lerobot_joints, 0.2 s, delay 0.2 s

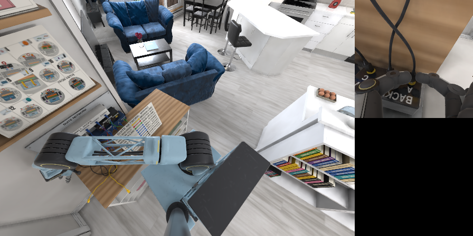R joints -51 78 1 63 -44 32 -24, 682 641 883, 42 -3 -91, -32 93 -18, 7, tips 0 -17 158, 30 126 155, 0 13 161, -30 126 155. Torso joints 761. Base. Camera -7 158 1899, 41 -35 -84, -65 -76 0
{"j1.pos": -51.4, "j2.pos": 77.9, "j3.pos": 1.2, "j4.pos": 62.8, "j5.pos": -43.5, "j6.pos": 32.2, "j7.pos": -23.7, "grip.pos": 5, "thumb_x.pos": 0.0, "thumb_y.pos": -17.2, "thumb_z.pos": 158.3, "index_x.pos": 30.3, "index_y.pos": 126.1, "index_z.pos": 155.3, "middle_x.pos": 0.0, "middle_y.pos": 13.4, "middle_z.pos": 160.7, "ring_x.pos": -30.3, "ring_y.pos": 126.1, "ring_z.pos": 155.3, "t1.pos": 760.9, "forward.pos": 0.0, "left.pos": 0.0, "turn_left.pos": 0.0}

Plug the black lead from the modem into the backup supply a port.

{"j1.pos": -51.2, "j2.pos": 79.1, "j3.pos": 1.3, "j4.pos": 60.0, "j5.pos": -42.7, "j6.pos": 34.1, "j7.pos": -23.6, "grip.pos": 0, "thumb_x.pos": 0.0, "thumb_y.pos": -0.3, "thumb_z.pos": 146.5, "index_x.pos": 30.3, "index_y.pos": 126.4, "index_z.pos": 155.0, "middle_x.pos": 0.0, "middle_y.pos": -12.1, "middle_z.pos": 143.7, "ring_x.pos": -30.3, "ring_y.pos": 126.4, "ring_z.pos": 155.0, "t1.pos": 760.9, "forward.pos": 0.0, "left.pos": 0.0, "turn_left.pos": 0.0}
